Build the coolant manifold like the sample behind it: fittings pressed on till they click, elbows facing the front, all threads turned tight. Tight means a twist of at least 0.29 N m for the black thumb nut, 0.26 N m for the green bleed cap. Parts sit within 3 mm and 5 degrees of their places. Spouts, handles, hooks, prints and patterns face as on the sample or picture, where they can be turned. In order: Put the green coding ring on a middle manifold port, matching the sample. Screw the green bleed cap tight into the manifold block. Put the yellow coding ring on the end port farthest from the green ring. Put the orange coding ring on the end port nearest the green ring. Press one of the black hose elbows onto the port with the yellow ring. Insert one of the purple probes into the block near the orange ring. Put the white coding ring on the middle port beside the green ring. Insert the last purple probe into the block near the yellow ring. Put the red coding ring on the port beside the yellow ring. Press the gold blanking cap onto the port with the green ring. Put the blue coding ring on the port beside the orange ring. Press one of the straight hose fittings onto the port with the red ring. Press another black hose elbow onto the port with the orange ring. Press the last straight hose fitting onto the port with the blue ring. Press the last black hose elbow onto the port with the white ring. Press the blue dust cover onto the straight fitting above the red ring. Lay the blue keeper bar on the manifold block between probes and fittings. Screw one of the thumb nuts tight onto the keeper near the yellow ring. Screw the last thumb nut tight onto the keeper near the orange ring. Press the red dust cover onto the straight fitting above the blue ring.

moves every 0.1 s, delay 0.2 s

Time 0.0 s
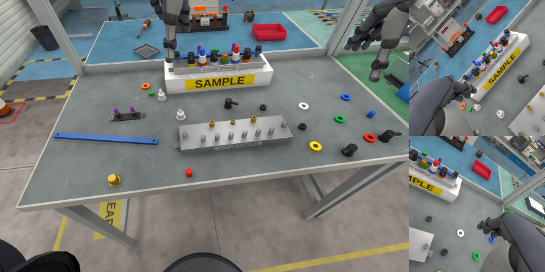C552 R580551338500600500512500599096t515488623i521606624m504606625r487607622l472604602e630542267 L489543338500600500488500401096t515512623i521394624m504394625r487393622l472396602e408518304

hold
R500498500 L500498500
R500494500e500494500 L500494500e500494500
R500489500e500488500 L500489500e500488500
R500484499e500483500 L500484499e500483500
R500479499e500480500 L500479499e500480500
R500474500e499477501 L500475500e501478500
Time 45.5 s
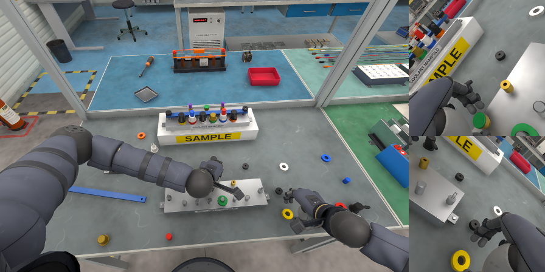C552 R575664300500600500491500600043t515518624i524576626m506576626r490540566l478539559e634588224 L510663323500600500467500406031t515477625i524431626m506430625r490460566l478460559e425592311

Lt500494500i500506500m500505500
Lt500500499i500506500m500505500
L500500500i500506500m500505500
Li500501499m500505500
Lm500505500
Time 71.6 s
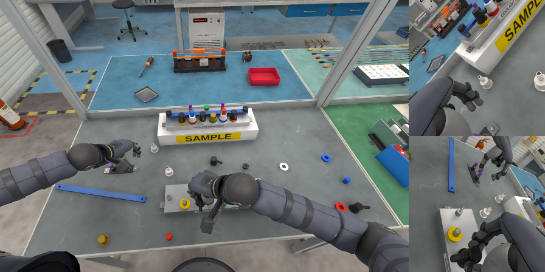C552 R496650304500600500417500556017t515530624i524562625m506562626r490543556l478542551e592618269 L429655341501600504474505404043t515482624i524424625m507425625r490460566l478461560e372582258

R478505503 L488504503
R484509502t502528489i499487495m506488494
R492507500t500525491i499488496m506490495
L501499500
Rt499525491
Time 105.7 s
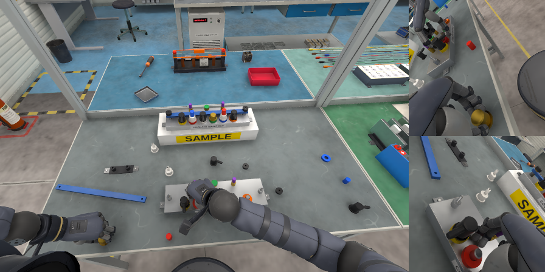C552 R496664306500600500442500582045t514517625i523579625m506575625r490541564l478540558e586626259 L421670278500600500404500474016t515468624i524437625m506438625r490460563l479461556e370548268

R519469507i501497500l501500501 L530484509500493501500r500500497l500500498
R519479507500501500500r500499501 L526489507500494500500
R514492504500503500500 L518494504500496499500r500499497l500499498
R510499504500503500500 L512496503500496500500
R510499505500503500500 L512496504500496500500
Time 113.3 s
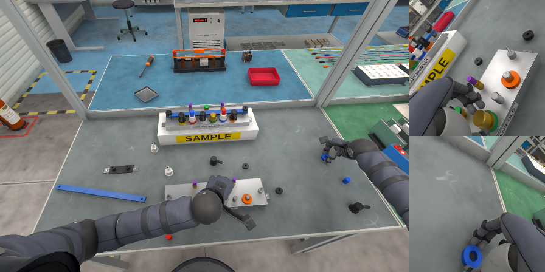C552 R631673358500600500542500591030t515524625i524568625m506568625r490540566l479539559e618603259 L517658308499600503458502409034t515478624i525429625m506428625r490459558l478461553e429629270

R496490499t501514497i499495499m500495498r500500497l500500497 L458496526499500500500r500501505l500499503
R491481497t501518495i499491498m500492497l501500497e510492492 L455499528
R479479490500498500500t501516496m500491497r500500497 L455500528499500499500t500499500r500500502l500500502
R466482483500495500500t501516496i499490498r500500497l501501498 L456501527r500500501l500500501
R458486479500491500500l500500498 L456501527499500500500
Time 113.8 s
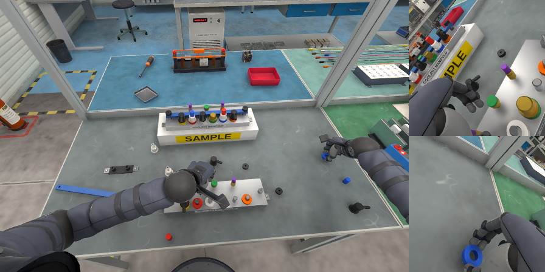C552 R629667357500600500541500591027t515526624i524568625m506569625r490540563l479539557e622601255 L497654320499600502458501409037t515479624i524428625m506427625r490460565l478460558e409620272

R455490479500489500500i499491498r500500497l500500498 L456501528l501500501
R453494479500489500500r500501497l500500498 L458501527
R453495479500490500500 L461503525499500499500
R453495478499491501500r500501498l500501498 L470504519l500501501e482481500
R453495478499491501500 L480505512e489488500
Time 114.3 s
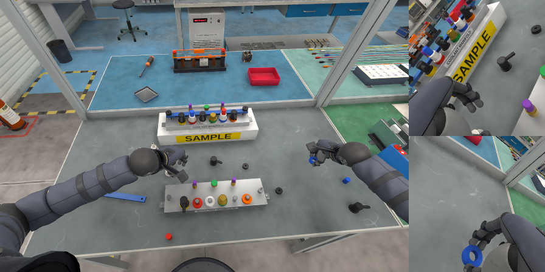C552 R605661345501600500525499597027t515526624i524567626m506568625r490540559l479540554e625601245 L473655335500600500458500409036t515478624i524427625m506427625r490460566l479460559e392607271

R454494479500491501500 L490504506e496495499
R454494479500490500500r500501499l500501499 Le500499500
R453495478500490500500
R453495478499491501500
R453494479499491500500r500501499e492509504
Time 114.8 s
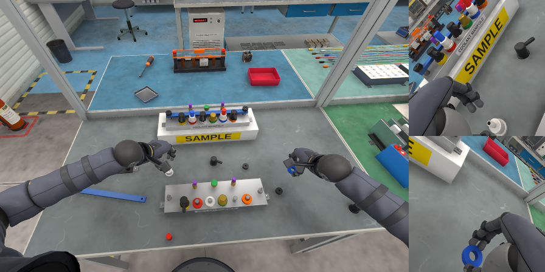C552 R579658333501600501507499600027t515526624i524567626m506568625r490541557l478541552e623604242 L465657339501600500458500409036t515478624i524427625m506427625r490460566l479461560e388604271

R453494479500491500500e490510505
R454495479500491500500
R454495478500491501500
R453495478500489501500
R454496479500488500500
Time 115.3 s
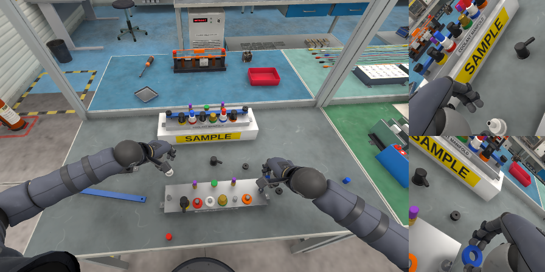C552 R553655321500600500490500600027t515526624i524567626m506568625r490542556l478541551e617611244 L465657339500600500458500409036t515478624i524427625m506427625r490460566l479461560e388604271

R460499482499491500500
R466502485499494500500
R475507488500496500500
R484510492
R492507496
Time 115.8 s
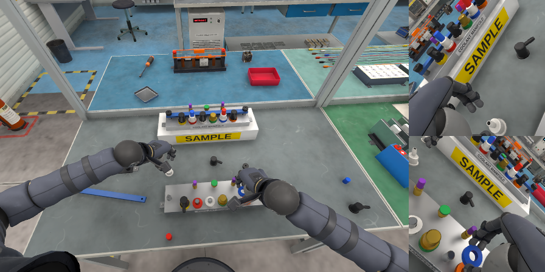C552 R531655310500600500474500597027t515526624i524567626m506568625r490542556l478541551e607619247 L465657339500600500458500409036t515478624i524427625m506427625r490460566l479461560e389604271

Re500500502
hold
hold
R501504500
R501508500
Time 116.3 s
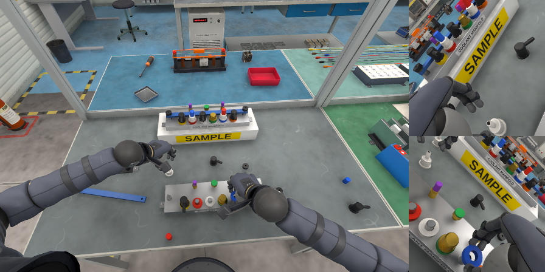C552 R528657309500600500473500596027t515526624i524567626m506568625r490542556l478541551e605620247 L465657339500600500458500409036t515478624i524427625m506427625r490460566l479461560e388604271

R500512499
R500515500
R500515500
R500513500
R500507500
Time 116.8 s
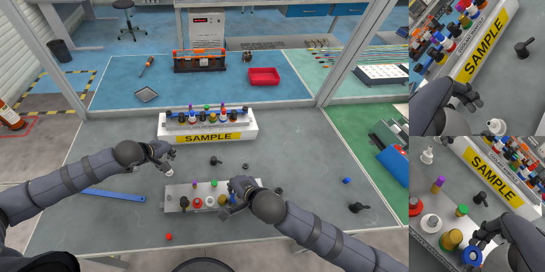C552 R528662309500600500473500596027t515526624i524567626m506568625r490542556l478541551e605620245 L465657339500600500458500409036t515478624i524427625m506427625r490460566l479461560e388604271

hold
Rt502516495i498491497
hold
L500501500
L500508500
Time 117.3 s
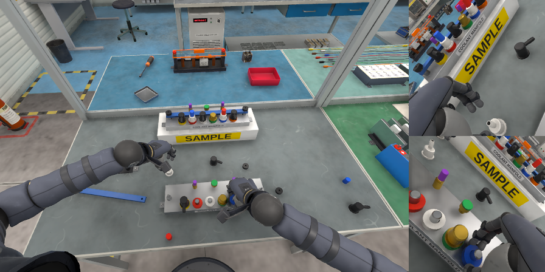C552 R528665309500600500473500596027t515526624i524567625m506568625r490542556l478541551e605621244 L465657339500600500458500409036t515478624i524427625m506427625r490460566l479461560e388604271

L501514499
L501517499
L500517499
L500517500
L500517500
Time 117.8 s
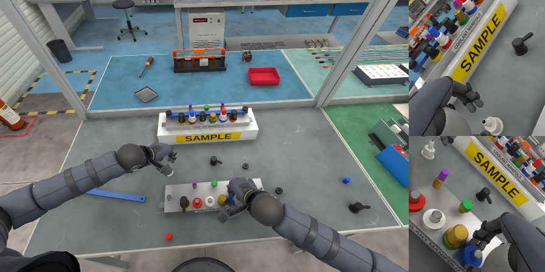C552 R528665309500600500473500596027t516526624i524567625m506568625r490542556l478541551e605621244 L466663339500600500458500409036t515478624i524427625m506427625r490460566l479461560e390606270

L500516500
L500513499
L500508500
hold
hold
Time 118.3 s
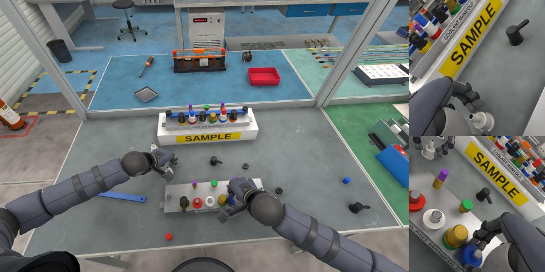C552 R528665309500600500473500596027t516526624i524567625m506568625r490542556l478541551e605621244 L466671339500600500458500409036t515478624i524427625m506427625r490460566l479461560e392609269

L500499500
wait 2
Rt501508499i500496499m500496499 Lt500496500i500504500m500505500
Rt500501500i500499500m500499500
Rt500499500i500501500m500502500 Lm500505500
Rt500498500i500503500m500503500 Lt500497500i500504500m500505500
Rt500497500i500504500m500504500 Lm500505500
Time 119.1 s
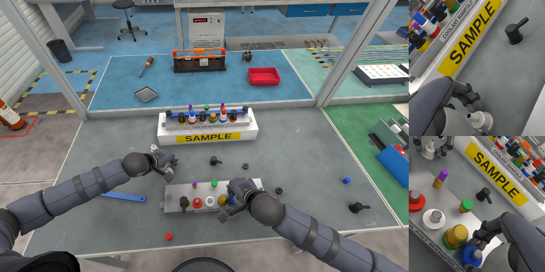C552 R528665309500600500473500596029t516524624i524567625m506568625r490542556l478541551e605621244 L466671339500600500458500409029t515475624i524431625m506432625r490460566l479461560e392609269

Rt500495500i500507500m500506500r500499502l500500501 Lt500497500i500504500m500505500
Rm500507500r500497503l500499504 Lt500497500i500504500m500505500
Rm500506500r500498506l500499503 Lt500502501m500501500
Rm500505500r500499504l501498505 Li500504500
Rr500500503l500500503 Li500504500m500499499
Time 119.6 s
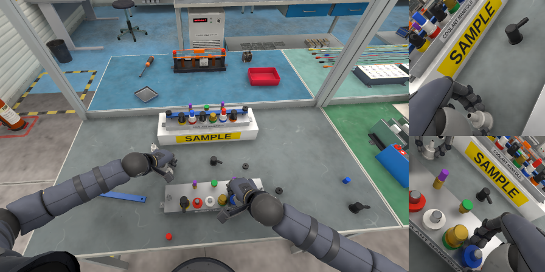C552 R528665309500600500473500596041t515519624i524575625m507575625r490540559l478541554e605621244 L466671339500600500458500409021t516473624i524436625m506437626r490460566l479461560e392609269

Rr500500502l500500503
Rr500500502l500500502 Lt500492498m500503499
Rm499501501r500500502 Lt501480495i499506498m500508497r500500497l501499498
Rr500500502 Lm500508497
R500494501r500500502l501500501 L502495498t502480494i498509497m499509497r500500497l501500497
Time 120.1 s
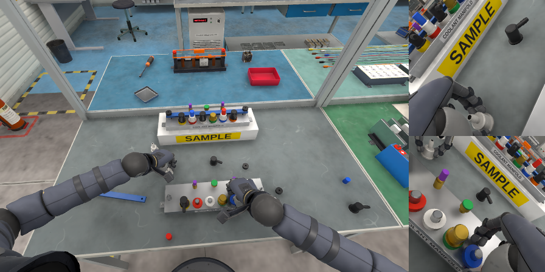C552 R528665309500600500473500596043t515518624i524576625m507577625r490540564l478540558e605621244 L466671339500600500458500409020t515474625i524439625m506438625r490460566l479461560e392609269

R501483501 L505485495t502478493i498511496m499511496r500500497l501500497
R509476499m500499500l501499501 L512478487t502476492i498512495m499512495r500500497
R525475498 L522476475r500500497l500500498
R540482497500498500500m501498499e537471491 L529477466r500500497l500500498
R549491497500495500500e545460484 L532478463t503474491i497512496m500512495l500500498
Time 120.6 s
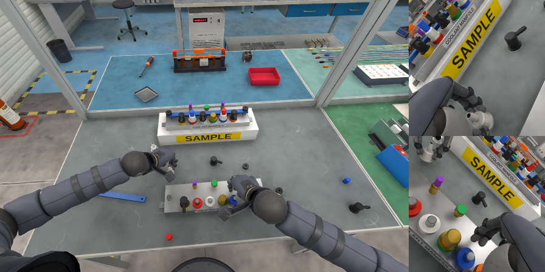C552 R531658309500600500473500596043t515518624i524576625m506577626r490540566l479539560e610617244 L470664335501600500458500409017t515471624i524439625m506439625r490460561l479460555e392609268

R554497497500494500500 L534478463t504471489i497513495m500513494r500499497l500499498
R555500498499495500500 L533478464t504468487i497515494m499515493l500499498e522517502
R554502497499495500500 L531484465t504467485i497517493m499516492e525518502
R554502497500495500500 L529491467t504467486r500499499l500499499
R554502497500496500500 L522502474l500499499
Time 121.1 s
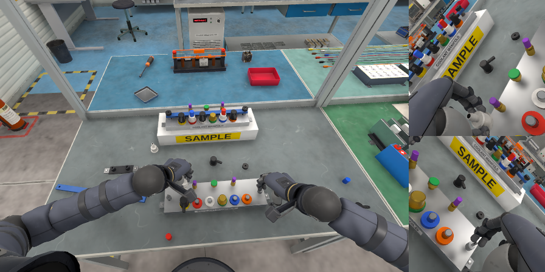C552 R559654308500600500465500594043t515518624i524576625m507576625r490540566l479539560e632593234 L487652315500600500458500409017t515471624i524439625m506439625r490459557l479460552e402618267

R554502498500496500500 L512514485t504471488i497516494m499514493r499499499
R554502498500496501500 L505516495t503474490i497514495m499513494r499499499l500499499
R553501498500495500500 L501508499t503477492i498512496m500511495
R552502498500495500500 Lr500498499
R549502498500496500500 Li498513495
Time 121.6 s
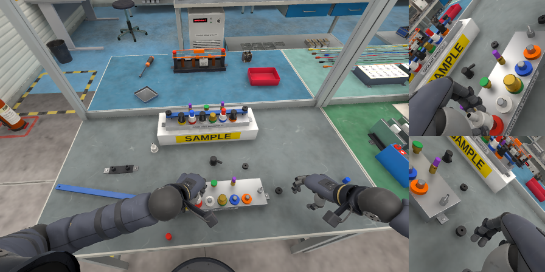C552 R589655307500600500457500590043t515518624i524576625m507576625r490540566l479539560e640569226 L496656306500600500458500409017t515471624i524439625m505439625r490458556l478458551e408623264

R548501497500497500500
R547501497500496500500
R546502498500495500500
R544502498500495500500
R542503498500495500500
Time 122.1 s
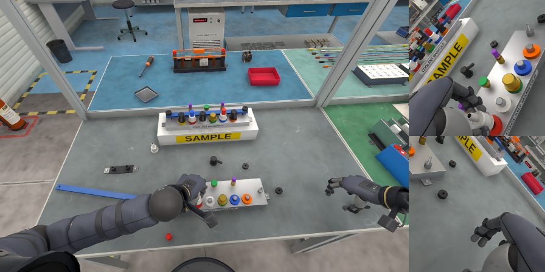C552 R617656306500600500451500587043t515518624i524576625m507576625r490540566l479539560e641562223 L495656306500600500458500409017t516471624i524439625m506439625r490457555l478458551e408623264

R534505498
R524506499
R513504500
hold
hold
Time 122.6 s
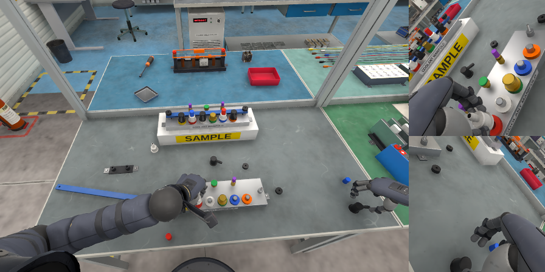C552 R635658305500600500446500584043t515518624i524576625m507576625r490540566l479539560e641564224 L495656306500600500458500409017t516471624i524439625m506439625r490457555l478458551e407623264

hold
R500500499 L500504500500500501500
L500509501
R500500500 L500512500
L499514500
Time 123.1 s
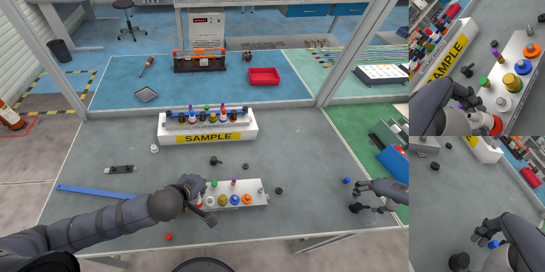C552 R636659305500600500446500584043t515518624i524576625m507576625r490540566l479539560e641564224 L495657306500600500458500409017t516471624i524439625m506439625r490457555l478458551e408623264

L499514500
L500513500
L500514499t502475491m499511495
L499517499t504471489i497513495m499512495
L499517499t504467487i497513495m499513495
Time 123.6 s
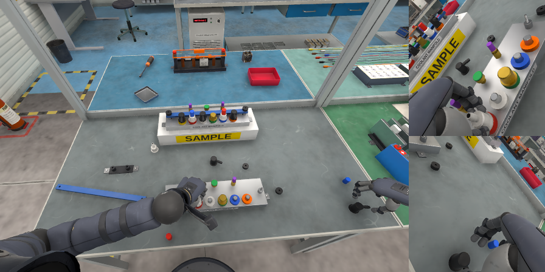C552 R636659305500600500446500584043t515518624i524576625m507576625r490540566l479539560e641564224 L496662307500600501458501409017t515472624i524440624m506440623r490457555l478458551e408624262

Lt505465486i497514495m500513495
Li498514495
hold
L499515499
L499511499
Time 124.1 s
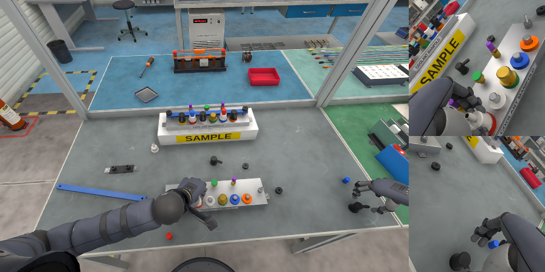C552 R636659306500600500446500584043t515518624i524576625m507576625r490540566l479539560e641565225 L496663307501600501458501409016t514471624i523441624m506441623r490457555l478458551e408624262

L499506499e499499502
L499501500499500501500e499498503
L499498500
L500498500
L500498500t504470488i497514495
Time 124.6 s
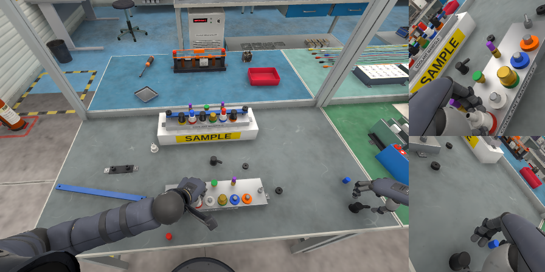C552 R636659305500600500446500584043t515518624i524576625m507576625r490540566l479539560e641564224 L495662306500600500458500409016t514471624i524440625m507439624r490457555l478458551e407623262

Lt503476492i498511496m499511495
Lt503473490i497513495m498512494
R500501500t500503500i500497500m500497500 Lt503468487i497515494m498515493
R500507500500501500500t500508499i499496500l500500499 Lt504467486i497516494
R500514500500502501500t500503500i500497500l500501500 Lm500515493
R499516500t500509498i499495499m499496499r500500499l500500499
R500515500t499498500i501500500m500499500r499500500l500500501
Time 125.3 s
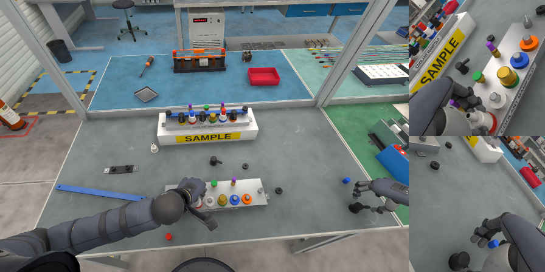C552 R636661305500600500447500585035t516523624i523573625m507573625r490540566l479539559e641567224 L495662306500600500458500409016t514471624i524439625m505440625r490457555l478458551e407623262

R500514500i500501500
R500512500r500500501
R500507500t500498501
hold
Rl500500499
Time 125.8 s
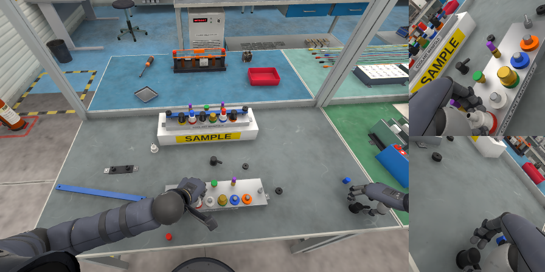C552 R636668305499600500448500585035t515522624i524572625m507572625r490540566l479539560e640572226 L495662306500600500458500409016t514471624i524439625m506440625r490457555l478458551e407623262

R499500499
Rt500505500i500497500m500497500 Lt502474491i498512496m499511495
Rt500506500i500496501m500496501 Lt501491498i499504499m500504499
Ri500496500 Lt500501500i500499500m500499500
Rt500505500i500495500m500495500 Lt500502500i500498500m500498500
Rt500505500i500494500m500494500 Lt500502500i500497500m500497500
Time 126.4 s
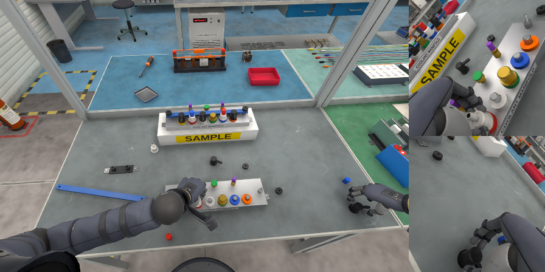C552 R636668305499600500448500585028t515526625i524569626m507569625r490540566l479539559e640572226 L495662306500600500458500409018t515472624i524439625m506439625r490457555l478458551e407623262

Rt500505500i500495500m500494500 Lt500503500i500496500m500496500
Rt500500499i500494500m500499500 Lt500507500i500491500m500491500r500502504l500502503
Rt501508498i500496499m499496498r500500499 Lt500505500i499492500l501503505
Rt502523492i499491496m499490495r500500497l500501498 Lt500503500r500502507l501502506
Rt504535485i497485494m499485493l501500497 Lr500501503
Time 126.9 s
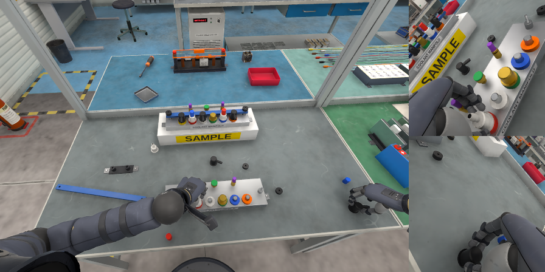C552 R636668305499600500448500585021t515528625i524563626m507564626r490540566l479539559e640572226 L495662306500600500458500409032t515478624i525431625m506431625r490458557l478459552e407623262

R499498500t504536483i497483493m499483492r500500497l501501497 L500499500r500500502l500500504
R494491501t504534484r500500497l501501498 L500489500t501499500r500500502l500500502
R488485501500501500500i497482493r500500497l501500498 L499478500l500500502
R479486501500504499500t504533485r500500497l500500498 L497471502r500500502
R472490501500508499500r500500497l500500498 L494470507r500500502
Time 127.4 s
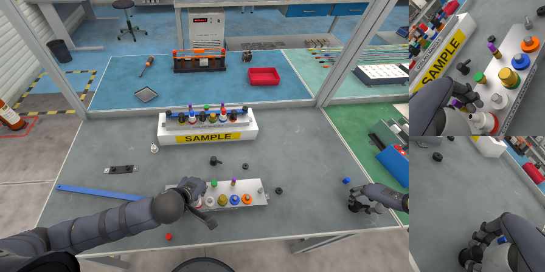C552 R634666305499600500448500585017t515532624i524564625m505563625r490540562l479540556e640569225 L495658306499600500458500409036t515479624i524428625m506428625r490459563l478461558e408623264

R475493502500511500500 L489479514500497500500
R480496501500512500500r500501498l500501498 L485489519500494500500
R482497501500512501500 L483495521500493500500r500501501
R482497501500511501500 L483498521500493500500
R481497501500510500500t503533485r499501498l500501498 L484500520500492500500e493493505
